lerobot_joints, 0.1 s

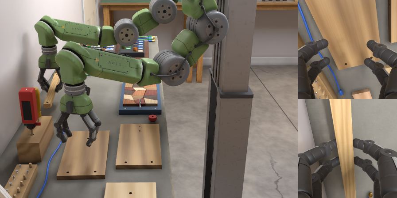R joints -6 15 32 55 135 127 -41, 576 -150 67, 0 0 -100, -100 -3 0, 21, tips 18 -22 145, 18 15 146, -18 17 146, -18 -19 147. L joints 21 -31 63 77 54 -140 16, 397 317 90, 0 0 -100, -96 29 0, 65, tips 19 40 146, 18 -41 147, -18 -41 147, -18 41 147. Torso joints 808. Base. Camera 189 1386 679, -1 -92 -40, -100 1 0
{"right_j1.pos": -5.6, "right_j2.pos": 14.5, "right_j3.pos": 32.1, "right_j4.pos": 55.2, "right_j5.pos": 134.6, "right_j6.pos": 127.1, "right_j7.pos": -41.0, "right_grip.pos": 17, "right_thumb_x.pos": 18.5, "right_thumb_y.pos": -21.7, "right_thumb_z.pos": 145.3, "right_index_x.pos": 18.4, "right_index_y.pos": 15.2, "right_index_z.pos": 145.5, "right_middle_x.pos": -18.4, "right_middle_y.pos": 17.3, "right_middle_z.pos": 146.2, "right_ring_x.pos": -18.4, "right_ring_y.pos": -19.1, "right_ring_z.pos": 146.7, "left_j1.pos": 20.9, "left_j2.pos": -30.5, "left_j3.pos": 62.8, "left_j4.pos": 76.7, "left_j5.pos": 53.8, "left_j6.pos": -139.7, "left_j7.pos": 16.0, "left_grip.pos": 51, "left_thumb_x.pos": 18.9, "left_thumb_y.pos": 40.2, "left_thumb_z.pos": 146.3, "left_index_x.pos": 18.4, "left_index_y.pos": -40.5, "left_index_z.pos": 146.9, "left_middle_x.pos": -18.4, "left_middle_y.pos": -40.7, "left_middle_z.pos": 147.0, "left_ring_x.pos": -18.4, "left_ring_y.pos": 40.7, "left_ring_z.pos": 146.7, "t1.pos": 808.1, "forward.pos": 0.0, "left.pos": 0.0, "turn_left.pos": 0.0}

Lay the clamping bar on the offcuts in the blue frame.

{"right_j1.pos": -8.5, "right_j2.pos": 8.2, "right_j3.pos": 43.1, "right_j4.pos": 58.1, "right_j5.pos": 125.4, "right_j6.pos": 140.5, "right_j7.pos": -46.9, "right_grip.pos": 5, "right_thumb_x.pos": 18.5, "right_thumb_y.pos": -12.7, "right_thumb_z.pos": 142.0, "right_index_x.pos": 18.4, "right_index_y.pos": -1.4, "right_index_z.pos": 138.7, "right_middle_x.pos": -18.4, "right_middle_y.pos": -2.2, "right_middle_z.pos": 138.3, "right_ring_x.pos": -18.4, "right_ring_y.pos": 2.7, "right_ring_z.pos": 137.9, "left_j1.pos": 20.9, "left_j2.pos": -30.6, "left_j3.pos": 62.8, "left_j4.pos": 76.9, "left_j5.pos": 53.8, "left_j6.pos": -139.7, "left_j7.pos": 16.0, "left_grip.pos": 51, "left_thumb_x.pos": 18.9, "left_thumb_y.pos": 40.4, "left_thumb_z.pos": 146.3, "left_index_x.pos": 18.4, "left_index_y.pos": -40.5, "left_index_z.pos": 146.9, "left_middle_x.pos": -18.4, "left_middle_y.pos": -40.3, "left_middle_z.pos": 147.0, "left_ring_x.pos": -18.4, "left_ring_y.pos": 40.3, "left_ring_z.pos": 146.7, "t1.pos": 808.1, "forward.pos": -0.1, "left.pos": -0.2, "turn_left.pos": 0.0}
